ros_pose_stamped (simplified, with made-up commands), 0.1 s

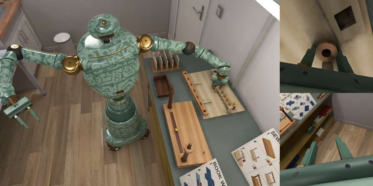R 364 -495 393, 77 36 -53, 42 -91 0, 46. L 346 723 26, 1 -1 -100, 81 59 0, 48. Base. Camera 995 -154 1173, -58 21 -79, 39 92 -4
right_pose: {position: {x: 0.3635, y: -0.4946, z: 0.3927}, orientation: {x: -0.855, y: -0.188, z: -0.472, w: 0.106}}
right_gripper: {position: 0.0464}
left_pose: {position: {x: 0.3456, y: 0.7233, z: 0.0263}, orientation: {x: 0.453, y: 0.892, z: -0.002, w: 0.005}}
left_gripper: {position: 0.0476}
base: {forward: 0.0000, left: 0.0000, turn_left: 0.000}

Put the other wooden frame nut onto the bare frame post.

right_pose: {position: {x: 0.3633, y: -0.4946, z: 0.3927}, orientation: {x: -0.855, y: -0.188, z: -0.472, w: 0.106}}
left_pose: {position: {x: 0.3452, y: 0.7227, z: 0.0429}, orientation: {x: 0.452, y: 0.892, z: -0.001, w: 0.004}}
left_gripper: {position: 0.0380}
base: {forward: 0.0002, left: -0.0001, turn_left: 0.000}
